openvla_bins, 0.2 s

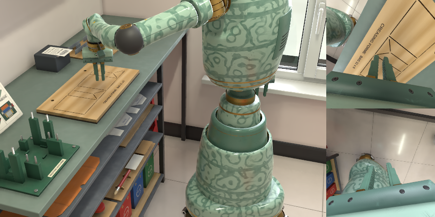R 504 -76 2226, 0 86 51, 100 -3 4, 30. L -244 -122 1671, 2 85 53, -100 6 -6, 12. Base. Camera 1652, -2 -85 -52

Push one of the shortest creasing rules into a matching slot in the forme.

128 128 128 128 128 128 70 128 128 128 128 128 128 27 150 114 107
